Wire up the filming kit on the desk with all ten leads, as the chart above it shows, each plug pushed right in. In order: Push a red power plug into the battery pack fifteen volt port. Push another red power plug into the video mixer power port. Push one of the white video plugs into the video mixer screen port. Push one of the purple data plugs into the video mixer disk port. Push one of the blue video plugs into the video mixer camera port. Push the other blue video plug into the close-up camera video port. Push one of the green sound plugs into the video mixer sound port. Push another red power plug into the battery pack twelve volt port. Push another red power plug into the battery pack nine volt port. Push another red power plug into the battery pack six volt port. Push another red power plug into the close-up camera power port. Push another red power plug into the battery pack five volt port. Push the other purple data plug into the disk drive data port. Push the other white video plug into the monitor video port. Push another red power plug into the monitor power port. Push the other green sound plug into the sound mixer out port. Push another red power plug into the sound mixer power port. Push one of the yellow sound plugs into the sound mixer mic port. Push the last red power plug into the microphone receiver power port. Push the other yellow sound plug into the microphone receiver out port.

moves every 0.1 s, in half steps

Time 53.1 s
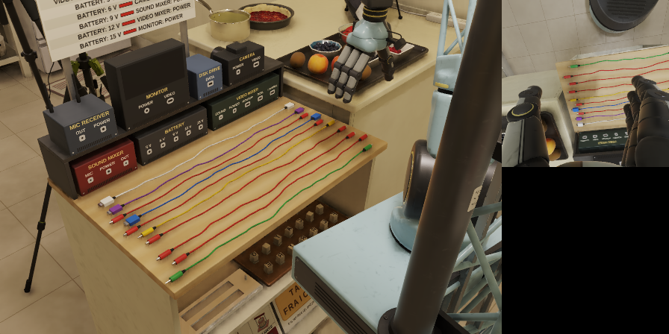C536 R574651551500600500417500444152t500408676i530590678m500590678r470590678e590513459

hold
B500500505
B500500516
B500500533
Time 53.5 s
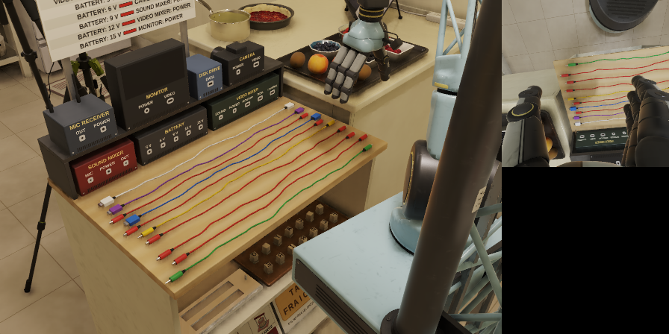C536 R572651551500600500418500443152t500408676i530590678m500590678r470590678e589513459

R496500499 B500500548
B500500559
B500500565
B500500568
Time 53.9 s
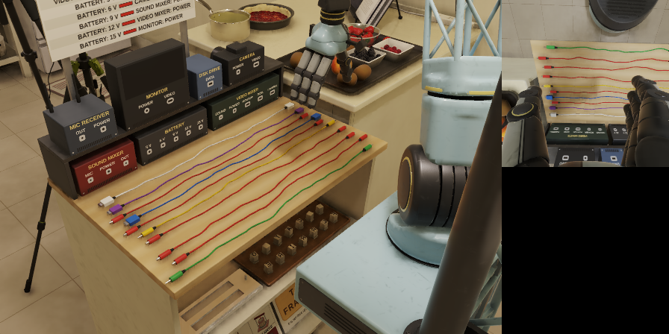C536 R544651546500600500429500429152t500408676i530590678m500590678r470590678e579513459

B500500565
B500500557
B500500544
B500500529
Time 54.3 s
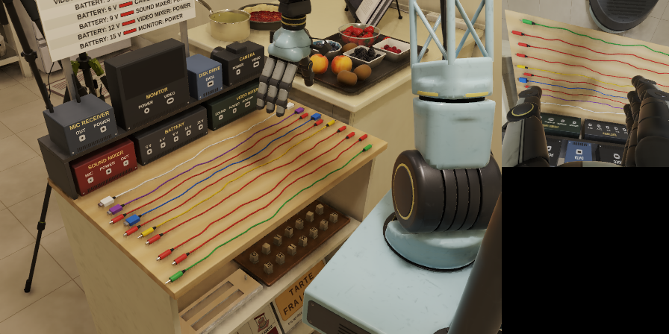C536 R523651538500600500440500420152t500408676i530590678m500590678r470590678e568513457

hold
R504500501
hold
hold
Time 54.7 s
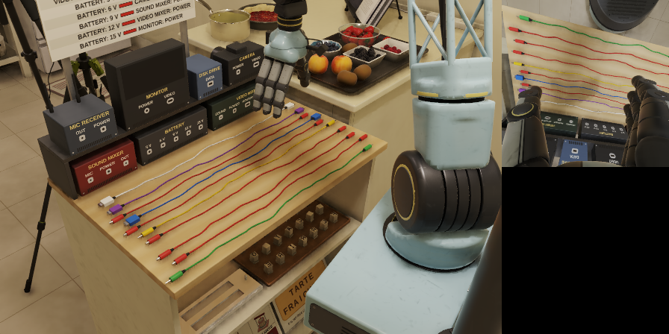C536 R520651537500600500441500419152t500408676i530590678m500590678r470590678e567513456

hold
Ri500501500r500501500
Ri500507497r500507497
Ri500517491r500517491
Ri500522487r500522487
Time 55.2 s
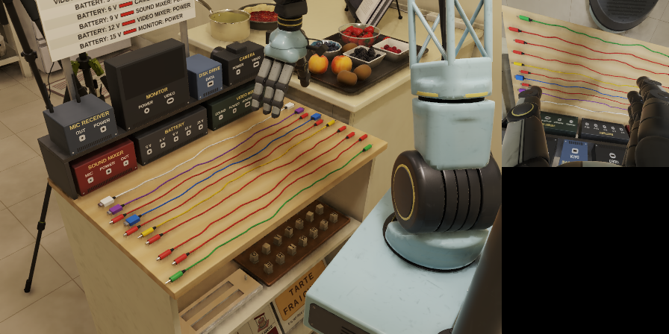C536 R521651537500600500441500419152t500408676i530601673m500590678r470601673e567513456

Ri500517490r500517490
Ri500516489r500516489
Ri500511492r500511492
Ri500509492r500509492
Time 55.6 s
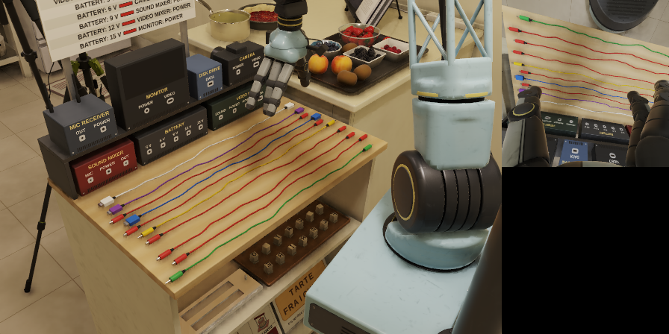C536 R521651537500600500441500419152t500407676i530621660m500590678r470621660e567513456

hold
Rt500502500m500498500
R501504508500502500500t500506500i500502499m500495500r500502499
R504508516500504500500t500508500m500492500
